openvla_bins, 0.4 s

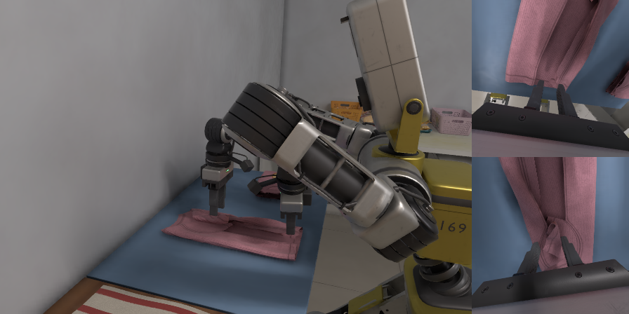R -50 135 963, -5 96 27, -31 24 -92, 42. L 134 164 877, 7 81 58, 13 -58 80, 26. Base. Camera 492, 2 -95 -32

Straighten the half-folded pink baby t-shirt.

129 130 130 106 125 134 115 123 125 117 120 94 109 61 128 128 128
